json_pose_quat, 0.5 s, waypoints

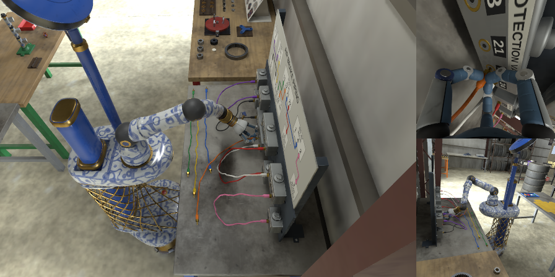R 666 157 75, 78 -27 -57, 28 -66 70, 7, tips 0 -13 132, 7 4 127, -9 11 133. Base. Camera 475 -745 1305, -4 59 -81, 100 3 -3
{"arm": {"position": [0.666, 0.157, 0.075], "rotation": [0.288, 0.835, 0.296, 0.364], "gripper": 0.007, "thumb": [0.000, -0.013, 0.132], "index": [0.007, 0.004, 0.127], "middle": [-0.009, 0.011, 0.133]}, "base": [0.000, 0.000, 0.000]}

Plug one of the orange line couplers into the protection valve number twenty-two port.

{"arm": {"position": [0.671, 0.159, 0.077], "rotation": [0.295, 0.806, 0.299, 0.417], "gripper": 0.000, "thumb": [0.000, -0.004, 0.127], "index": [0.005, 0.003, 0.125], "middle": [0.003, 0.000, 0.123]}}
